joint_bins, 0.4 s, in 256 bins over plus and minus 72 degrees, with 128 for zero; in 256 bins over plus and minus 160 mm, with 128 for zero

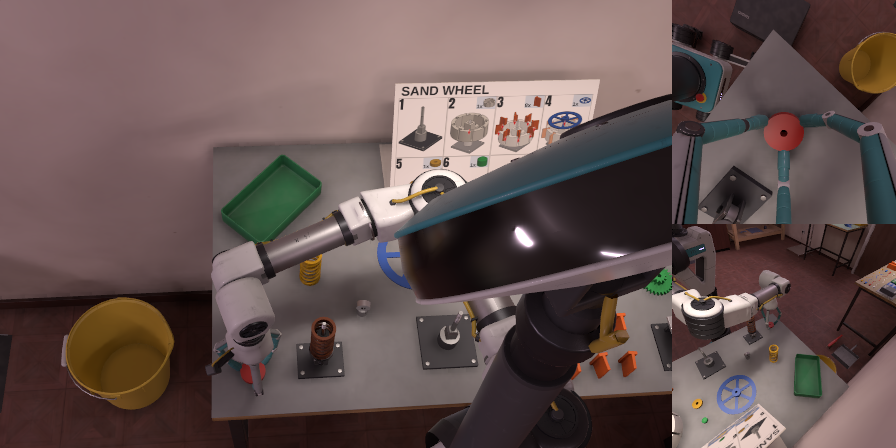R joints 92 11 -100 99 -93 81 -82, 400 108 14, 0 0 -100, 99 -16 0, 42, tips 0 -28 199, 24 13 199, -24 13 199. Torso joints 313. Base. Camera -70 229 1415, 44 -25 -87, -40 -91 6

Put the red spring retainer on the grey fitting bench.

128 128 128 128 128 128 128 75 128 121 128 136 132 129 120 132 129 128 128 128 128
